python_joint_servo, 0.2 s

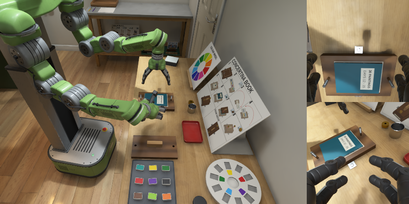R joints 19 15 63 32 103 -132 70, 622 -175 905, 21 76 -61, 93 -35 -12, 37, tips 18 -27 146, 18 26 146, -18 27 146, -18 -26 146. L joints -16 25 75 12 60 -148 -96, 587 50 901, 0 0 -100, 99 14 0, 126, tips 18 74 147, 18 -74 146, -18 -74 147, -18 74 147. Torso joints 570. Base. Camera 706 -813 1539, -11 73 -68, 98 17 3
right.servo_j([0.333, 0.262, 1.095, 0.552, 1.797, -2.303, 1.228])
right.gripper.move(0.037)
right.move_thumb(0.018, -0.027, 0.146)
right.move_index(0.018, 0.026, 0.146)
right.move_middle(-0.018, 0.027, 0.146)
right.move_ring(-0.018, -0.026, 0.146)
left.servo_j([-0.283, 0.436, 1.317, 0.214, 1.050, -2.583, -1.670])
left.gripper.move(0.126)
left.move_thumb(0.018, 0.074, 0.147)
left.move_index(0.018, -0.074, 0.146)
left.move_middle(-0.018, -0.074, 0.147)
left.move_ring(-0.018, 0.074, 0.147)
torso.move(0.570)
base.move(0.000, 0.000, 0.000)

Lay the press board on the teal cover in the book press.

right.servo_j([0.358, 0.158, 1.217, 0.675, 1.509, -2.243, 1.506])
right.gripper.move(0.040)
right.move_thumb(0.018, -0.028, 0.147)
right.move_index(0.018, 0.028, 0.147)
right.move_middle(-0.018, 0.028, 0.146)
right.move_ring(-0.018, -0.028, 0.146)
left.servo_j([-0.283, 0.439, 1.312, 0.215, 1.047, -2.581, -1.671])
left.move_ring(-0.018, 0.074, 0.146)
